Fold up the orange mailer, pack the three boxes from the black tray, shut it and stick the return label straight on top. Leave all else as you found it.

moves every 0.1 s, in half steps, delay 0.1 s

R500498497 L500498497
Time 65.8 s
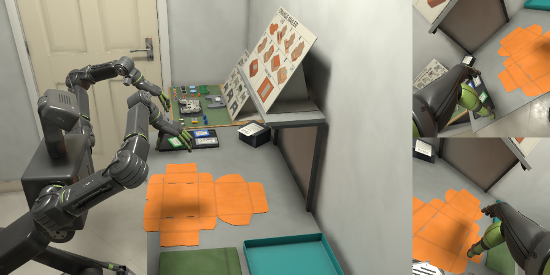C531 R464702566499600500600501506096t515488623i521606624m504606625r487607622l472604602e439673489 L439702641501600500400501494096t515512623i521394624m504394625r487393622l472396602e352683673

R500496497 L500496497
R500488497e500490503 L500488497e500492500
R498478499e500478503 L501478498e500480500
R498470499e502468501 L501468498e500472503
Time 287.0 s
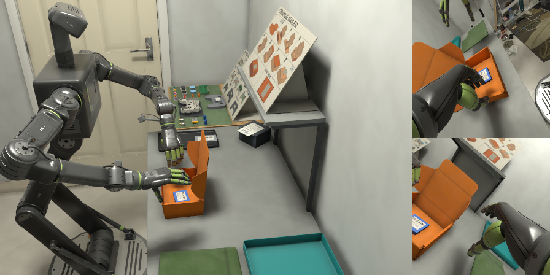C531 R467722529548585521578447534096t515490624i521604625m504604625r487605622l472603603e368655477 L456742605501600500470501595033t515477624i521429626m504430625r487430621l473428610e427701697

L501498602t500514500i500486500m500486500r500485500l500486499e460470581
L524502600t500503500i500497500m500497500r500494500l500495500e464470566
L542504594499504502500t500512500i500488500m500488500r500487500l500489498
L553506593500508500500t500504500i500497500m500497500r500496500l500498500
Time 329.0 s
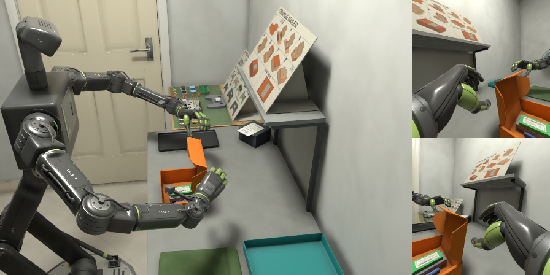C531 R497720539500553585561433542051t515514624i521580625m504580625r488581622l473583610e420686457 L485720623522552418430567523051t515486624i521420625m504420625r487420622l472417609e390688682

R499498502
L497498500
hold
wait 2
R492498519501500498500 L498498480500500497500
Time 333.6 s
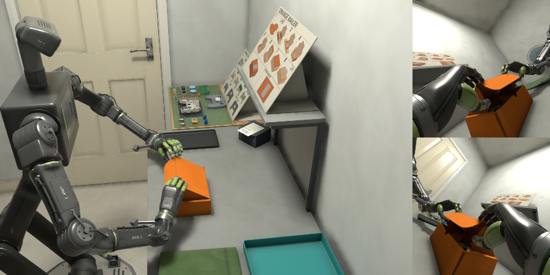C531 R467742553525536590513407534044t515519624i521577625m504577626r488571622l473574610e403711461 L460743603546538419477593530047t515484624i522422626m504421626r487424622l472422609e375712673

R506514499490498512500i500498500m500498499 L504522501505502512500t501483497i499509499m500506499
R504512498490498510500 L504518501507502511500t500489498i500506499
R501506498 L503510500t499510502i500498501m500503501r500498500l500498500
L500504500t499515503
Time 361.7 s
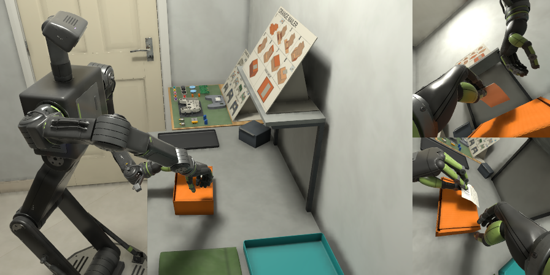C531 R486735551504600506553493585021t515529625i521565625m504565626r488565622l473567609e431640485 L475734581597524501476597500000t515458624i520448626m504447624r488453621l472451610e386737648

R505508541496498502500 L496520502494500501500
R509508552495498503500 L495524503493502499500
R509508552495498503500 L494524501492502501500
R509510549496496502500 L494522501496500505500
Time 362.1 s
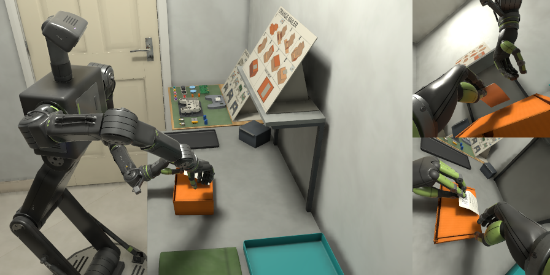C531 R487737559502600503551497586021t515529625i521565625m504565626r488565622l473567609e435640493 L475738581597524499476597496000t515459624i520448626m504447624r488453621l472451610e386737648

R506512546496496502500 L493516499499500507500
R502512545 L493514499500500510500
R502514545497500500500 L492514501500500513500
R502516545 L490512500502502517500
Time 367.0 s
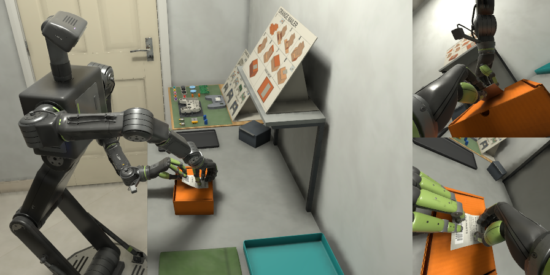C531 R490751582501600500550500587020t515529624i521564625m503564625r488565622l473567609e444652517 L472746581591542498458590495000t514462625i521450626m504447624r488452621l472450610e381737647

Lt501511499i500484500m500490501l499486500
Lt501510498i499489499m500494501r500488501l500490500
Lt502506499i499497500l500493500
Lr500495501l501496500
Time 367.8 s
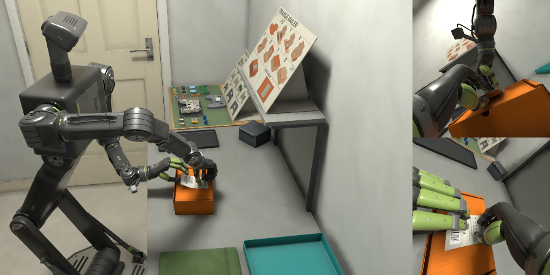C531 R490751582500600500550500587021t515529625i520564625m504565625r488565622l473567609e444652517 L473746581591542498458590495025t515475624i521435626m504436625r488436622l472433610e381737647

Ri501501501 Lt502496500
Rm499500501
Lt502497500
hold
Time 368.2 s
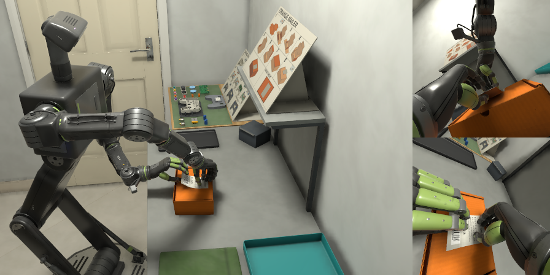C531 R490751582501600500550499587021t516528625i521564626m504564625r488565622l473567609e444652517 L472746581591542498458590495021t515471624i521435626m504436625r488436622l472433610e381737647

hold
Ri500502500m500501500 L494496498t501499501
Rt502501499i500503500 L487496497500500497500
L483496499
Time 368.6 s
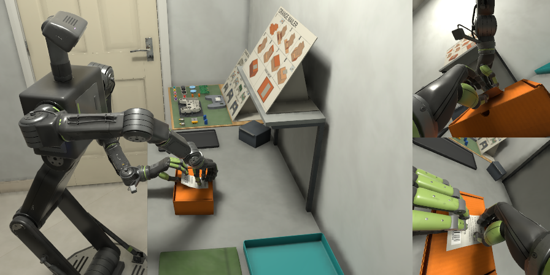C531 R490751582501600500550499587021t516528625i521564625m504564625r488565622l473567609e443652517 L472746581591542498458590495021t515471625i521435626m504436625r488436622l472433610e381737647

R491512498t502501500 L480496499500500497500
Rt500501500i500501501 L472494500501500498500t501498499
Rt499505499i500499500m500500501 L462494499506500499500
Rt499509498i500497499m500499500 L459496500508500499500t499500499
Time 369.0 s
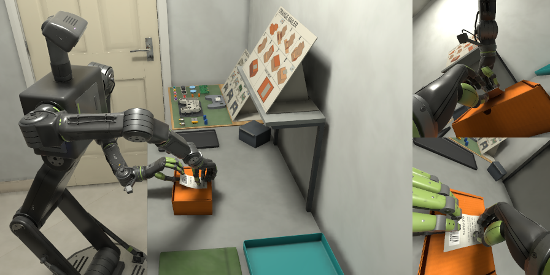C531 R490752582501600501550499587018t517530624i521563625m504563625r488565622l473567609e443652517 L467745581591541498459591496019t516470625i521435626m504436625r488436622l472433610e379737648

Rt498499501i500501501m500501501 L462498499507500501500t499501500
Ri500502501m500502501 L477484499505500509500
R494512495m500503501 L497466497502500523500t499499500i500503499m500502500r500502500l500502500
Rt499495501i500504501m500504501 L517462498500500528500t500497499m499500500
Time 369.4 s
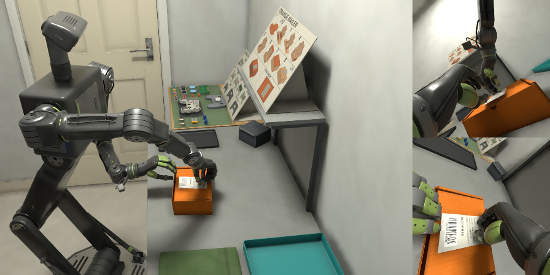C531 R490752582501600501550499587014t515533624i521562625m504562625r488565622l473567609e444653517 L461743581589546500454589500020t515471624i521435626m504436625r488436622l472433610e373735650

Rt499494501 L533470501500500528500t500499500i500502500m500501500e504502485
Ri500504501 L546484501501500527500t500496500i500504500m500504500r499504500l500505500e535508490
R495514496t499494501m500503502 L554494500501500524500r499505500l500506500e554510490
Rt499494501 L556500502499500523500t500496500i500505500m500504500r500505500l500506500e563510492
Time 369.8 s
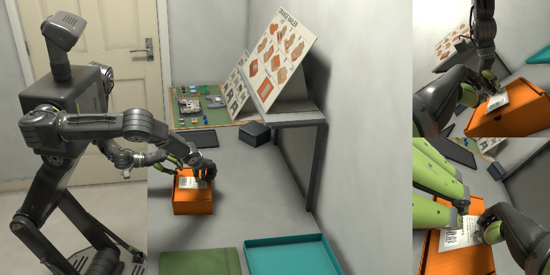C531 R490752582501600501550499587017t515532624i521563625m504564625r488565622l473567609e444653517 L468739581577564500436577500013t515468624i521439625m504439625r487439622l472438610e374736647

Rt499493501i500504502 L556502502499500523500t500496500i500504500m500504500r500506500l500506500e570508493
Ri500505502m500504502 L543508502500500518500t500496500i500505500m500504500r500506500l500506500e553504495
R495512496 L524516499t500496500i500505500m500504500r500506500e527500499
L511522499t500496500i500505500m500505500
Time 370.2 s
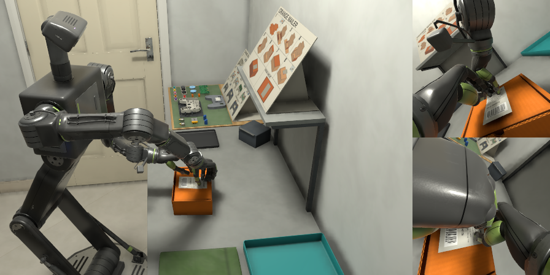C531 R490751582501600501550499587020t515528624i521562625m504564625r488565622l473567609e444652517 L478741581567574500426567500003t515463624i521445625m504444625r487447622l472445610e387737646

Ri500506501 L508522499t500496500i500504500m500505500
R495512496i500507501 L507514501t500496500
Lt500497499i500503499m500501500
Rt500498500 Lt501491497i500506498m500502499
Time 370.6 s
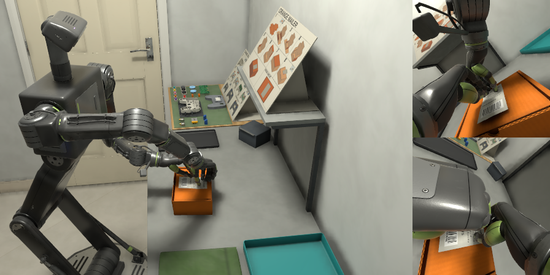C531 R490751582501600501550499587022t515527625i521563625m504564625r488565622l473567609e443652517 L480745581567574500426567500000t515459625i521448626m504449625r487449622l472447610e389737646

Rt500499501m500504502 Lt501486495i499508497m500503499
Lt501486495i499509497
Rt501500501 Lm500503499
Rt501500500i500505501 Lt502488495
Rt501501499i500505501 Lt502490496i499508497m500502499
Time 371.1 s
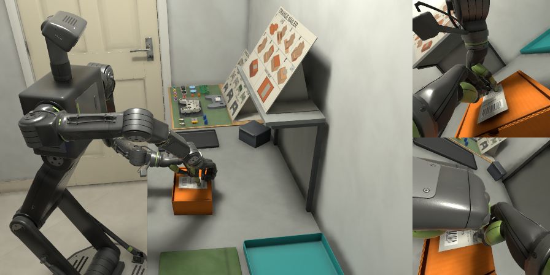C531 R490751582501600500550499587023t515527625i521565625m504565625r488565622l473567609e443652517 L480745581567574500426567500000t515456624i521448626m504450625r487449622l472447610e389737646

hold
L500500500t502489496
Rt500501500i500504501 Lt502488496i499509497m501503499
hold
Lt502489496i499508497m500502499
Lt501492497i499506497
Li499506498
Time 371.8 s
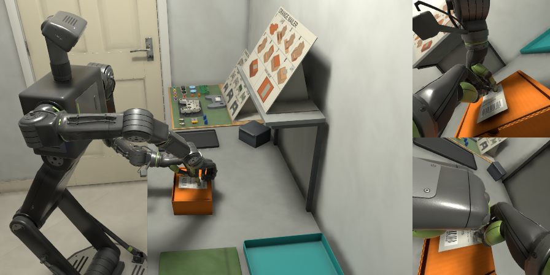C531 R490751582501600501550499587021t516529624i521565625m504564625r488565622l473567609e443652517 L480745581567574500426567500000t515457624i521449626m504450625r487449622l472447610e389737646

Rm499504501 Lt502490497i499507497
Lt502489496i499508497
Rm499504502 Lt502490497
Ri500503501 Lt502490496
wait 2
Lt502490496
Lt502489496
hold
Ri501503501
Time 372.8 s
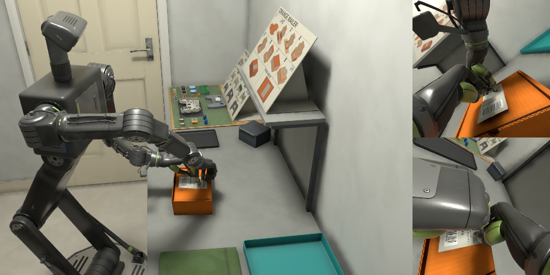C531 R490751582501600501550499587021t515529624i521565625m504565625r488565622l473567609e443652517 L480745581567574500426567500000t514456624i521448626m504450625r487449622l472447610e389737646

Rm500503502
hold
hold
hold
Rm500504502
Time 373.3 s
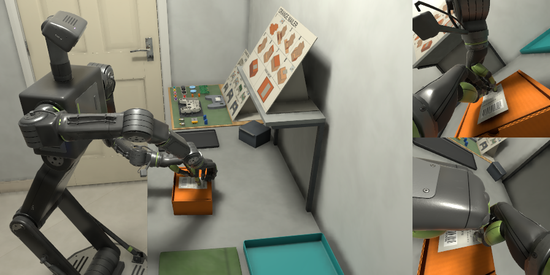C531 R490751582501600501550499587020t515529624i521564625m504564625r488565622l473567609e444652517 L480745581567574500426567500000t514456624i521448626m504450625r487449622l472447610e389737646

hold
hold
Ri500503501
hold
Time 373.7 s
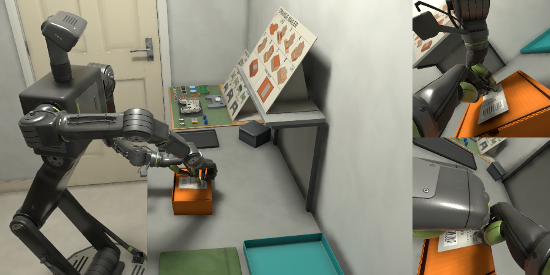C531 R490751582501600501550499587020t515529624i521564625m504564625r488565622l473567609e444652517 L480745581567574500426567500000t514456624i521448626m504450625r487449622l472447610e389737646

hold
hold
Ri499503501
hold
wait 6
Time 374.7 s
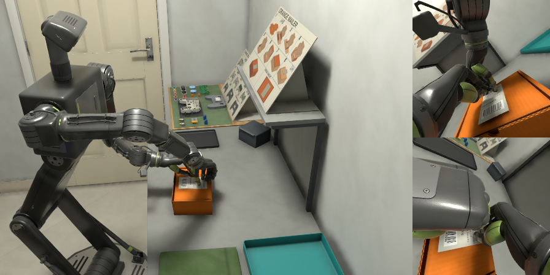C531 R490751582501600501550499587021t515529624i521564626m504565625r488565622l473567609e443652517 L480745581567574500426567500000t514456624i521448626m504450625r487449622l472447610e389737646

hold
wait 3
L501514498
L503530500
Ri500504500m500503501 L503530500
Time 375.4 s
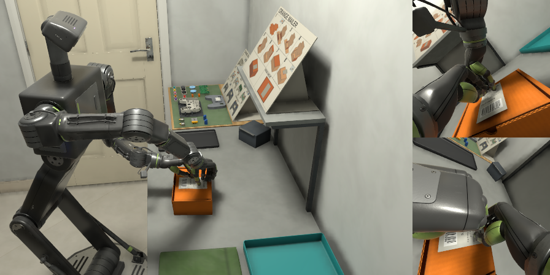C531 R490751582501600501550499587021t515529624i521564626m504565625r488565622l473567609e443652517 L481747581567574500426567500000t514456624i521448626m504450625r487449622l472447610e389737646

L500524500
L500514500
Ri500503501
Rt499500500
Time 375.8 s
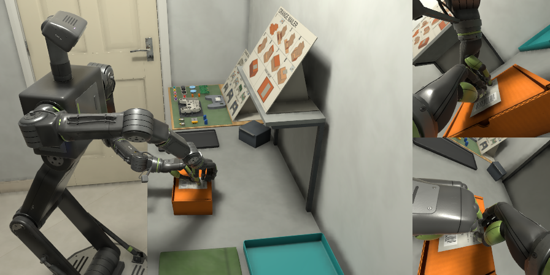C531 R490752582501600501550499587021t516529624i521565625m504565625r488565622l473567609e443652517 L481751581567574500426567500000t514455623i521448626m504450625r487449622l472447610e388737646

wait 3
Ri501502501 L500502500
Rm500502502 L498502499
L493502499
Ri500502501 L484502500
L480502499
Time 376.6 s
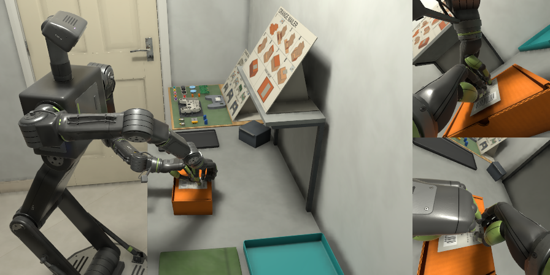C531 R490751582501600501550499587020t515529624i521564625m504564625r488565622l473567609e444652517 L480752581567574500426567500000t514454623i521447626m504450625r487449622l472447610e388737646

L480502499m501503498
L482502500
L482502500i499510496
L483502499500498500500t502489496i499511496m500504498
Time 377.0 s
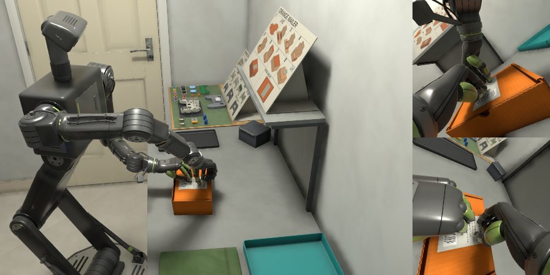C531 R490751582501600501550499587020t515529624i521564625m504564625r488565622l473567609e444652517 L476752581567574500426567500000t514454623i521447626m504449625r487449622l472447610e385737647

L483502499
Ri500503501 L482502500
L482502500t502491496i499510496
L483502499t502492497
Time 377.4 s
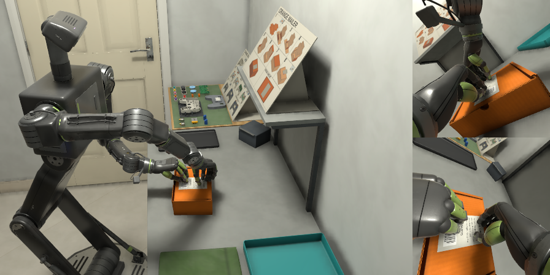C531 R490751582501600501550499587020t515529624i521564626m504564625r488565622l473567609e444652517 L472752581567574501426567499000t514454623i521447626m504449625r487449622l472447610e382737647

L483502499
Rm500503501 L488500498t502490496i500511496
hold
Li499511496
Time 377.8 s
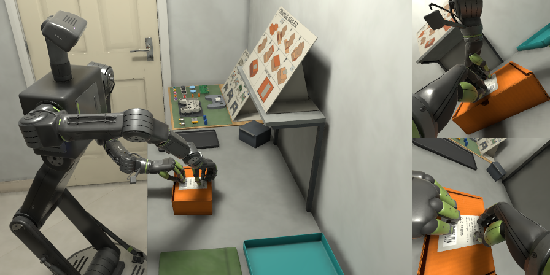C531 R490751582501600501550499587020t515529624i521564626m504564625r488565622l473567609e444652517 L470753581567574501426567499000t514454623i521447626m504449625r487449622l472447610e380737647

L500500500i498510496
hold
Ri500503500
hold
L500502500
L500506500
L500508500
Ri500502501 L500508500
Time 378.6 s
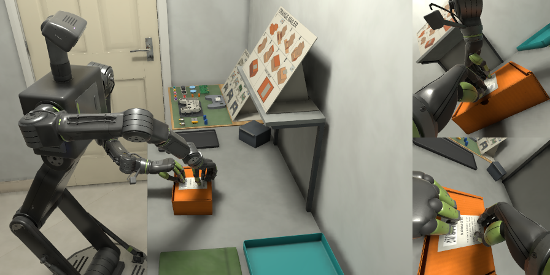C531 R490752582501600501550499587021t515529624i521565625m504565625r488565622l473567609e443653517 L470753581567574501426567499000t514453623i521447626m504449625r487449622l472447610e380737647

hold
R495514496t501500500
Rm499502502
Ri500502501
hold
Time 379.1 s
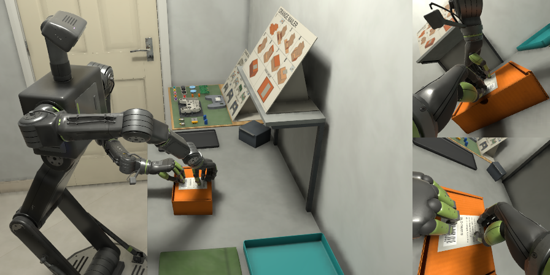C531 R490751582501600501550499587020t515529624i521564625m504564625r488565622l473567609e444653517 L469753581567574501426567499000t514452622i521446626m504449625r487449622l472447610e380737648

R495514496
hold
Rt499500500 L503502500
L506490499
Rm500503501 L517482501
L544480500
L558490499
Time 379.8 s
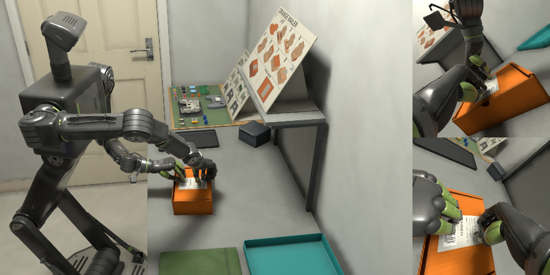C531 R490751582501600501550499587020t515529624i521564625m504564625r488565622l473567609e444653517 L471751581567574501426567499000t514454623i521447626m504449625r487449622l472447610e381737647

L543504499
L518512500
R495512496m500503502 L504514501
L500512500
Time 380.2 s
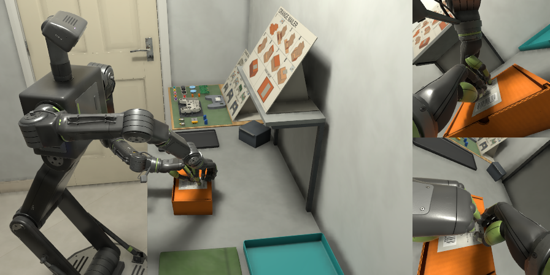C531 R490751582501600501550499587020t515529624i521564625m504564625r488565622l473567609e444653517 L480752581567574501426567499000t514454623i521447626m504449625r487449622l472447610e386738645

hold
hold
hold
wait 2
R495496496 L497488500t503488495i499513495m501505498
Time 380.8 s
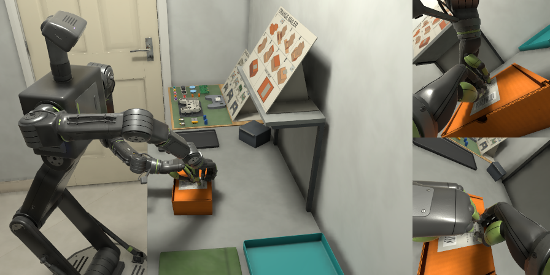C531 R490751582501600501550499587020t515529624i521564626m504564625r488565622l473567609e444653517 L480753581567574501426567499000t514453622i521447626m504449625r487449622l472447610e386737645

R496474492t500499500i500504500m500504501r500501500l500501500 L492468504t503485493i499514494m501506497e501498508
R498444477i500501499e491460470 L483446517t504477488i498518492m501508496
R496424458501502498500t500494500i500504499m500504499r500505500l500505500 L475432534500502500500t505474486i498519491
R485434436507504495500t500493500i500505500m500505499r500507500l499507500 L475440552500504497500t503484491i497512494m500504497r500497500l500498500
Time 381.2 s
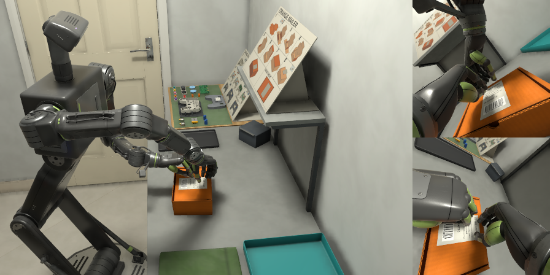C531 R490744578500600500550500587024t515528624i521567625m504568626r488566622l473568609e443647514 L478745584567574501426567499000t514452622i523449626m504450625r487449622l472447610e386737647

R476452418511506493500m500503499 L484456570501504496500t502499499i498504498m500498499r500495500l500496500
R473466410514510493500t500489500i500510500m500510499r500511500l500510500 L494472580501506496500t502520502i500485500m500480502r500485500l500486500
R474474409514510493500t500495500i500505500m500504500r500505500l500505500 L498480584499508494500t501513503i500493501m500493501r500494500l500494500e496454603
R473476407512510492500t500485500i500514500m500515500r500513500l500514499 L501482587498508496500t501522502i500485500m500488500r500489500l501490500e496442606
